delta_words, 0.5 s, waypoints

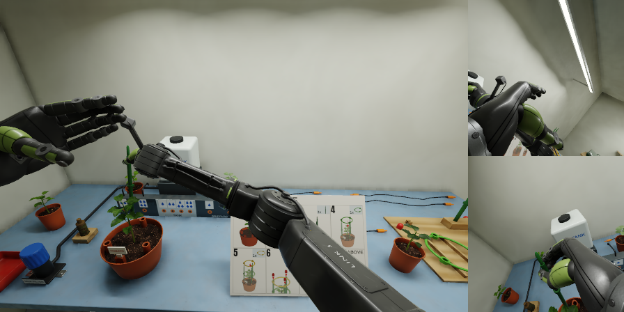R -330 266 537, -87 42 25, 28 2 96, 7, tips 15 36 123, 21 59 125, 3 58 124, -10 40 66, -21 39 60. L -188 71 242, 100 -7 -2, 1 34 -94, 96, tips 15 12 123, 21 -106 124, 4 -106 125, -13 -107 122, -28 -104 102. Base. Head -18 25. Camera 1451, 0 43 90, 100 0 0

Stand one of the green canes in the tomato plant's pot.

R down 21 near 8 tipaway 4 tipright 7 close 7t500504499i500499500m500496498r499500500l501500500 L right 0 tipaway 0
